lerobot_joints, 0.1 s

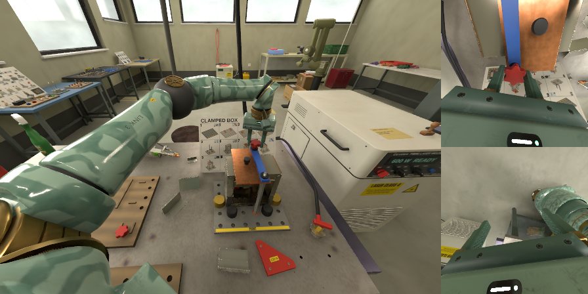R joints 48 119 -53 129 -101 83 -74, 266 -480 252, -1 0 -100, -91 42 1, 110. L joints 111 19 -113 53 -100 100 -162, 631 194 265, 0 0 -100, -31 95 0, 40. Torso joints 312. Base. Head 33 37. Camera 149 47 612, 67 44 -60, 55 -84 0
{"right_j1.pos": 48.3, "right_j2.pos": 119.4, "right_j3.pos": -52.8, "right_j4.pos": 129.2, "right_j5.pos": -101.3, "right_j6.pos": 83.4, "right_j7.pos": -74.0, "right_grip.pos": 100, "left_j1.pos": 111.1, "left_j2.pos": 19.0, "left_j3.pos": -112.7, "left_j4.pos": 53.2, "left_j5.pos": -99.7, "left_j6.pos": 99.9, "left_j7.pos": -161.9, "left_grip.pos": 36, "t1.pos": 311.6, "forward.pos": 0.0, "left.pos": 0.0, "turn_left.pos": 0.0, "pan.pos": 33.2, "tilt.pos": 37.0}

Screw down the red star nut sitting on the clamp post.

{"right_j1.pos": 48.3, "right_j2.pos": 119.4, "right_j3.pos": -52.7, "right_j4.pos": 129.2, "right_j5.pos": -101.3, "right_j6.pos": 83.4, "right_j7.pos": -73.9, "right_grip.pos": 100, "left_j1.pos": 111.1, "left_j2.pos": 18.5, "left_j3.pos": -113.1, "left_j4.pos": 52.3, "left_j5.pos": -99.7, "left_j6.pos": 100.4, "left_j7.pos": -163.9, "left_grip.pos": 58, "t1.pos": 311.6, "forward.pos": 0.0, "left.pos": 0.0, "turn_left.pos": 0.0, "pan.pos": 33.2, "tilt.pos": 37.0}
